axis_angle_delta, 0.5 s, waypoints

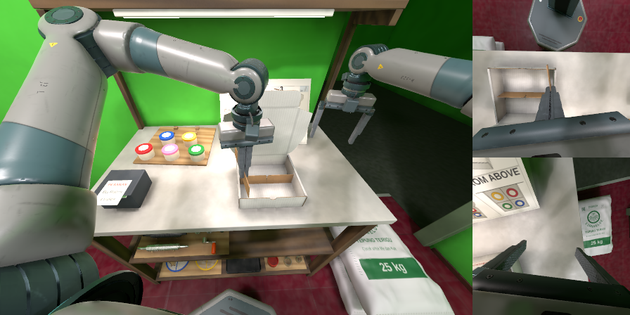R 737 -165 947, 0 0 -100, 0 -100 0, 128. L 453 108 943, 0 1 -100, -50 87 1, 1. Base. Camera 136 26 1295, 71 23 -66, 31 -95 0

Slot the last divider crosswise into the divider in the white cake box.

right position: 0.0 -0.1 -0.1; rotation: 0.59 -0.80 0.10 0.1
left position: 3.2 -8.8 -1.0; rotation: -0.04 -0.02 -1.00 9.4; gripper: 0.0
base: 0.0 0.0 0.0
